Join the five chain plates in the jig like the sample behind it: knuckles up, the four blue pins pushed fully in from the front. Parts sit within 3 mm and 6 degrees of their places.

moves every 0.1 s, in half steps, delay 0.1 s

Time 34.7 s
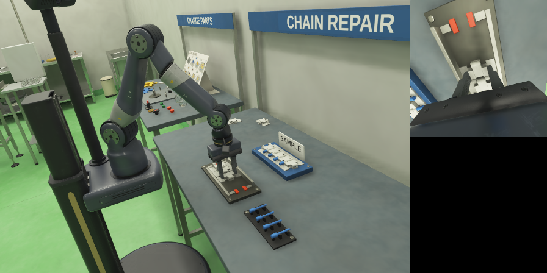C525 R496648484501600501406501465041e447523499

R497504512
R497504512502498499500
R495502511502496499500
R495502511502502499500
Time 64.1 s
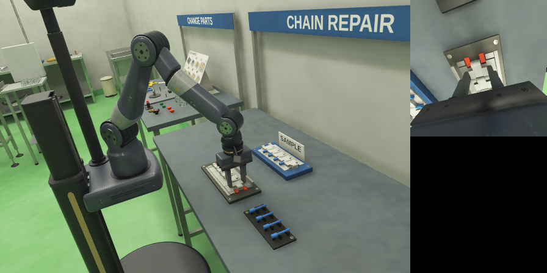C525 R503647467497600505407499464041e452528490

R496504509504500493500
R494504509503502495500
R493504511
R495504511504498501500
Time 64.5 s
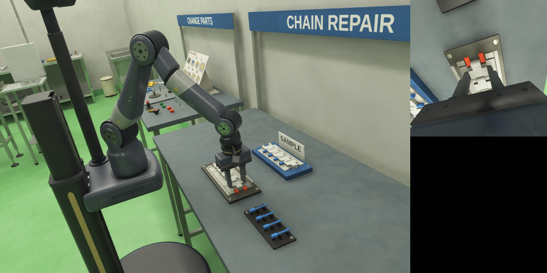C525 R503647468500600505407502465041e451527490

R495504511504494501500
R495504511504498501500
R496504509504506501500
R496504509502502500500
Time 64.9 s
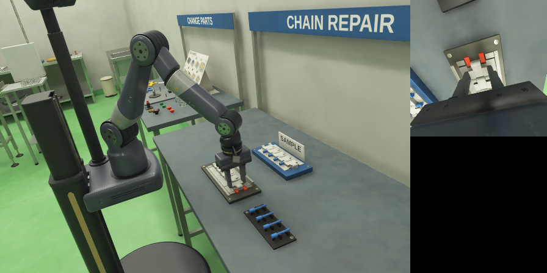C525 R502647468500600505407502463041e451527489

R496502509502494500500
R500502506502496500500
R506500501502500500500
hold
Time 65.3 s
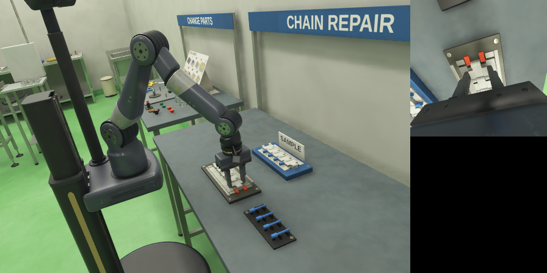C525 R502647468500600506407502463041e451528489

hold
R506500500500500498511
hold
R502502500
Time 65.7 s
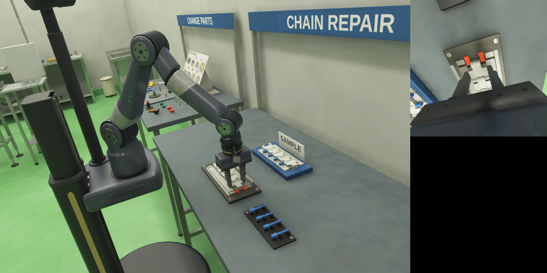C525 R502647468499600506407501464041e451528489

hold
hold
hold
R500480500
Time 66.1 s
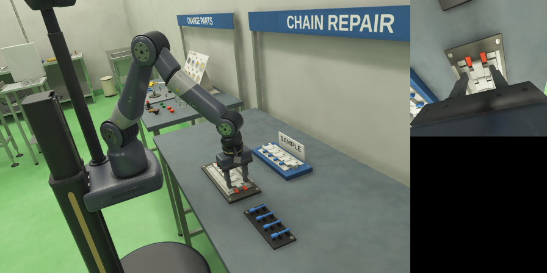C525 R503648468500600506407502464052e451528489

R500460498500492500500
R501448486498464500500
R503448470498436500474
R506458450496418499500
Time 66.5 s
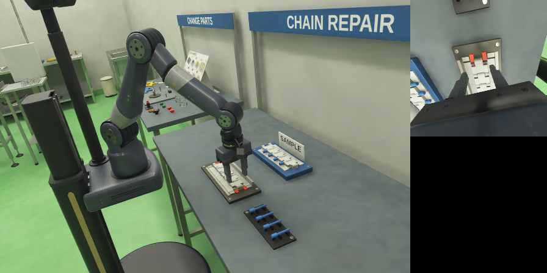C525 R503641467499600506412502453052e448525490

R508474434496412499500
R512486429496412499500
R513494425496412499500
R513500423499410498500
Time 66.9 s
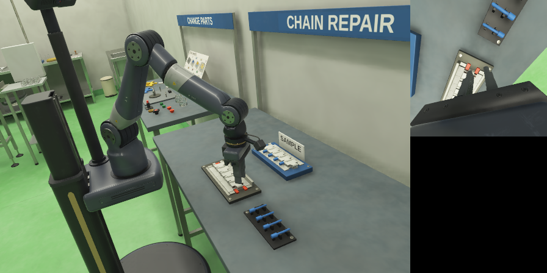C525 R506634452498600502465501406026e448526486

R512504427499414498500
R512512429499424498500
R511522433499436498500
R509532449499462498500
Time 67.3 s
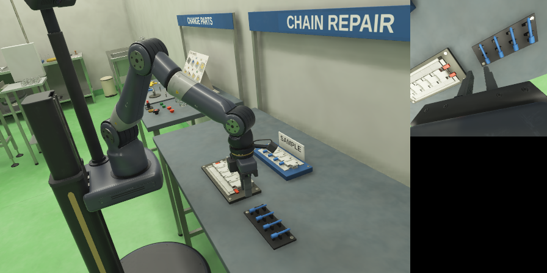C525 R509636435499600501524501403026e451532478

R505532472
R500520490
R499506498
hold
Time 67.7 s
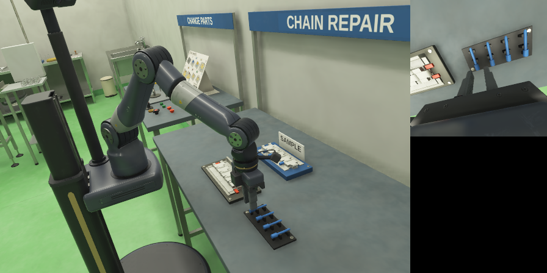C525 R510641430500600500535500406026e454537473

hold
R499514506500498500500
R498528508
R499530506500498500500
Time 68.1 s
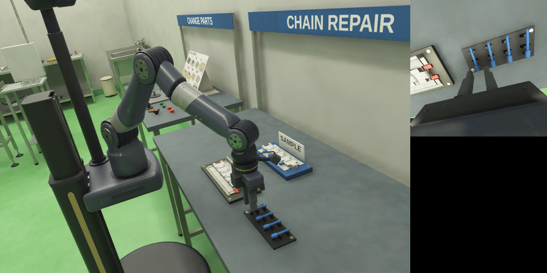C525 R510644430500600500535500406026e454538473

R497522503500498500474
R498514501
hold
hold
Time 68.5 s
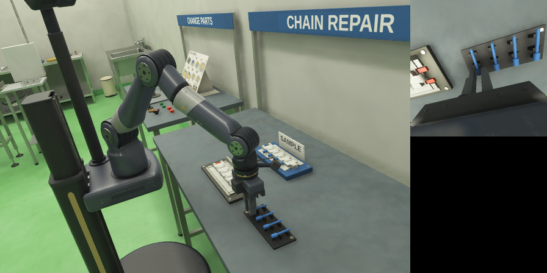C525 R509648431500600500536500407011e456540472

hold
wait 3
R500478502
R497454505
R481434528
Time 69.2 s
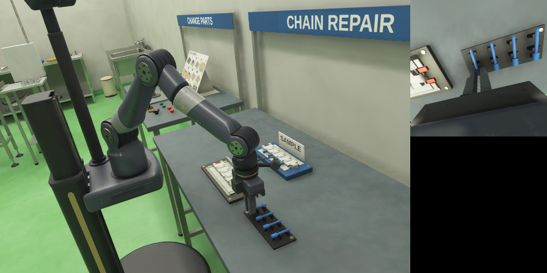C525 R509648431500600500536501407010e455539472

R464428555
R447448580
R437474598
R433490605
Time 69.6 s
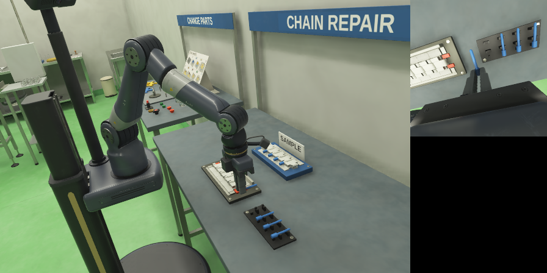C525 R503634441500600500536500407010e446528481

R433496605
R431498604
R430500606
R433506603
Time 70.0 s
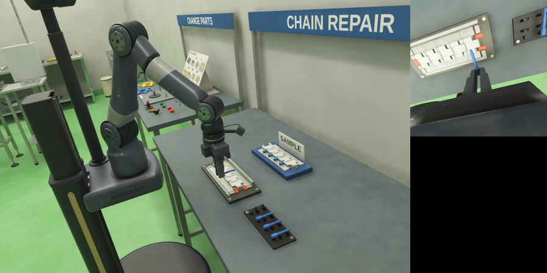C525 R490633461500600500536500407010e434517494

R436514600
R446534583
R457554564
R476558537
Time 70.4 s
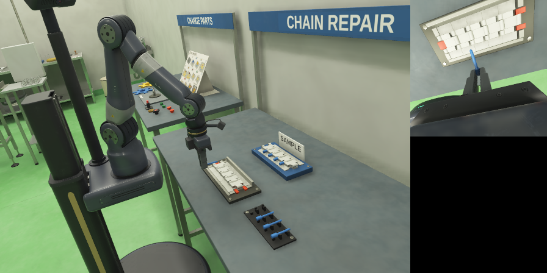C525 R474637485500600500536500407010e425513504

R489550518
R497528503
R498510500
R500500500
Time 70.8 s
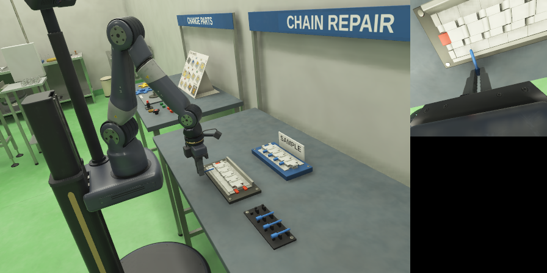C525 R471647490499600500536500407010e432515503

hold
hold
R506504501
R509508504
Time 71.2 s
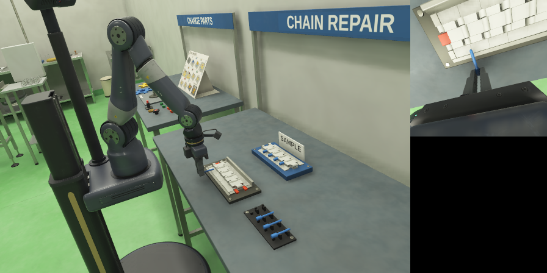C525 R471647490500600500536500407010e432515503

R509508504
R509502504
R511500505
R513498505
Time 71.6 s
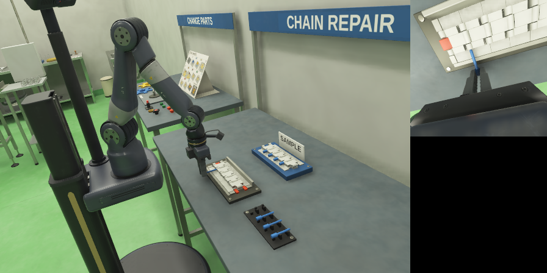C525 R474648491500600500536500407010e435516503

R521500507
R526500511
R530500512
R530500512500500498500
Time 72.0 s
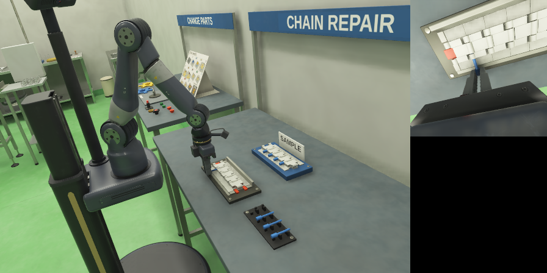C525 R479648493499600500536500407010e437517504

R526500511
R518498509
R511498505
R504500501500500500512
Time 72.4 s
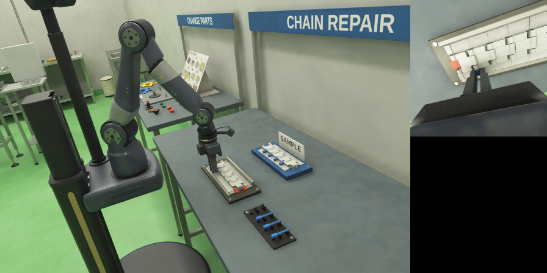C525 R483648495500600500535500406010e440518504

R502500500
hold
hold
hold
hold
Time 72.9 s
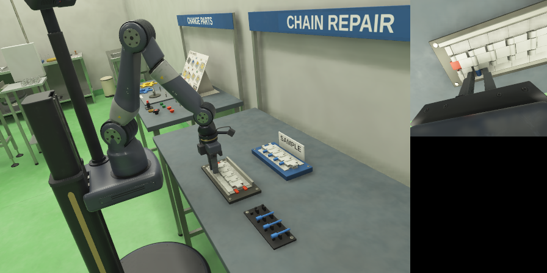C525 R484648495500600500535500406022e440518505

hold
hold
R498500500
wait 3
R500478498
R502452492500500500504
R510434467
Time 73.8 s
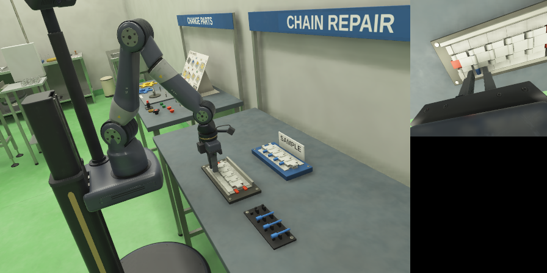C525 R484645495500600500535500407022e439518505

R524428438
R537450408
R544478389
R548494380
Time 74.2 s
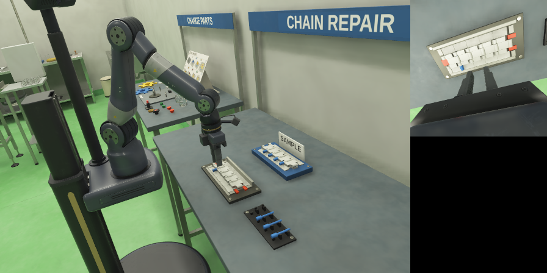C525 R490633479500600500536500407026e432515502

R548498380
R549502378498502500500
R547502378
R547502378
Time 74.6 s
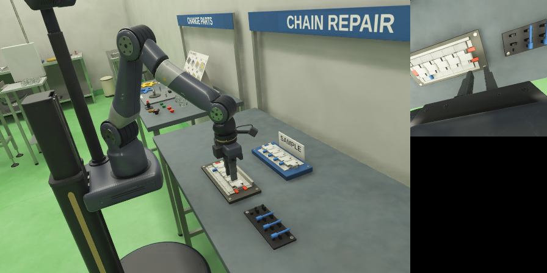C525 R499632456500600501535501406026e442522489

R548504382
R546516388
R540528399
R527538434
